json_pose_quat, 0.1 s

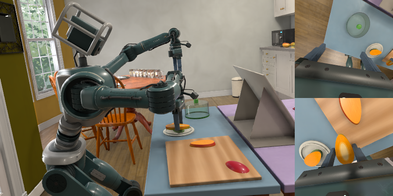R 413 -117 842, 0 -1 -100, -41 -91 1, 54. L 522 344 1039, 0 0 -100, 0 -100 0, 110. Base. Camera 207 -1222 1199, 7 98 -19, 99 -10 -11
{"right": {"position": [0.413, -0.117, 0.842], "rotation": [0.007, 0.977, -0.212, 0.001], "gripper": 0.054}, "left": {"position": [0.522, 0.344, 1.039], "rotation": [0.002, 1.000, -0.001, 0.000], "gripper": 0.110}, "base": [0.000, 0.000, 0.000]}

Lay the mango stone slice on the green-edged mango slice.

{"right": {"position": [0.421, -0.067, 0.843], "rotation": [0.002, 0.926, -0.379, 0.000], "gripper": 0.053}, "left": {"position": [0.522, 0.343, 1.040]}}
